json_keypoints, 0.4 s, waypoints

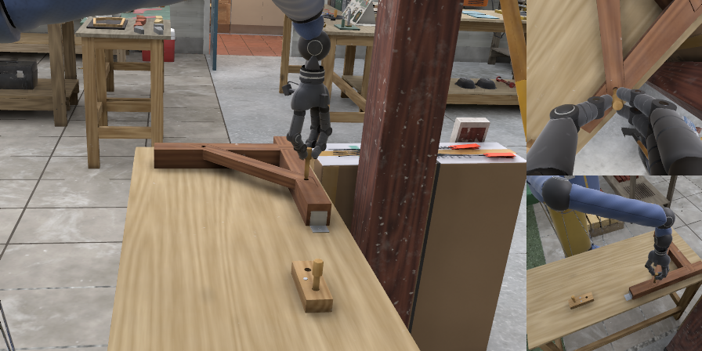R 919 -43 137, 2 0 -100, 95 30 2, 5, tips 0 -14 176, 15 13 178, -15 15 178. Base. Camera 134 -1279 644, 44 82 -37, 89 -45 6
{"arm": {"points": [916.1, -43.2, 257.4, 907.1, -46.6, 137.1, 930.8, -39.0, 137.7], "thumb": [0.0, -13.7, 175.9], "index": [15.2, 12.8, 177.8], "middle": [-15.2, 14.5, 177.6]}, "base": [0.0, 0.0, 0.000]}

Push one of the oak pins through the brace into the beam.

{"arm": {"points": [916.2, -44.1, 237.5, 909.7, -46.8, 117.3, 928.7, -40.7, 117.8], "thumb": [0.0, -4.7, 171.9], "index": [15.2, 6.0, 175.5], "middle": [-15.2, 5.5, 173.6]}}
